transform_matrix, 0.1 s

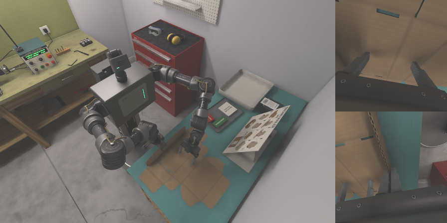R 412 -40 61, 11 24 -96, -99 0 -12, 3. L 562 32 25, 0 -42 -91, 100 0 0, 100. Base. Camera 823 -353 1098, -45 42 -79, 71 70 -3
right matrix: 0.026 -0.993 0.114 0.412 -0.972 0.002 0.236 -0.040 -0.235 -0.117 -0.965 0.061; gripper: 0.003
left matrix: -0.001 1.000 0.003 0.562 0.907 0.002 -0.422 0.032 -0.422 0.003 -0.907 0.025; gripper: 0.100
base: 0.000 0.000 0.000

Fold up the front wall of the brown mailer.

right matrix: 0.023 -0.994 0.103 0.404 -0.971 0.002 0.239 -0.042 -0.238 -0.105 -0.966 0.061; gripper: 0.040
left matrix: -0.001 1.000 -0.002 0.553 0.906 0.000 -0.422 0.035 -0.422 -0.002 -0.906 0.015
